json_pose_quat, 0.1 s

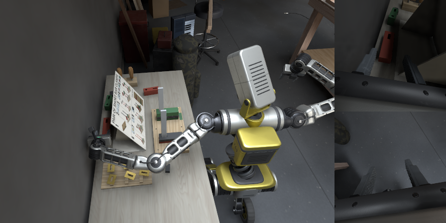R 386 -358 227, 40 -15 -91, -34 -94 0, 61. L 150 754 113, 89 5 -45, 5 -100 0, 56. Base. Camera -630 449 1102, 68 -5 -74, -8 -100 -1
{"right": {"position": [0.386, -0.358, 0.227], "rotation": [0.038, 0.961, -0.169, 0.214], "gripper": 0.061}, "left": {"position": [0.150, 0.754, 0.113], "rotation": [0.014, -0.852, -0.022, -0.524], "gripper": 0.056}, "base": [0.000, 0.000, 0.000]}

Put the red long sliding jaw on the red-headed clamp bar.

{"left": {"position": [0.169, 0.756, 0.096], "rotation": [0.015, -0.851, -0.023, -0.524]}}
